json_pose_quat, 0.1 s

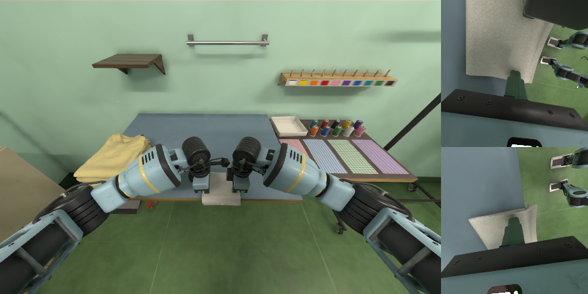R 496 -56 21, 0 10 -99, -100 -1 -1, 0. L 494 54 19, -1 -9 -100, -100 0 1, 0. Base. Head 0 43. Camera 190 0 532, 73 0 -68, 0 -100 0
{"right": {"position": [0.496, -0.056, 0.021], "rotation": [0.038, -0.709, 0.703, 0.035], "gripper": 0.000}, "left": {"position": [0.494, 0.054, 0.019], "rotation": [0.036, 0.707, -0.705, 0.027], "gripper": 0.000}, "base": [0.000, 0.000, 0.000], "head": [0.001, 0.751]}

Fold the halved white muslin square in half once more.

{"right": {"position": [0.496, -0.056, 0.032], "rotation": [0.038, -0.712, 0.700, 0.035], "gripper": 0.015}, "left": {"position": [0.494, 0.055, 0.029], "rotation": [0.036, 0.704, -0.709, 0.027], "gripper": 0.015}}
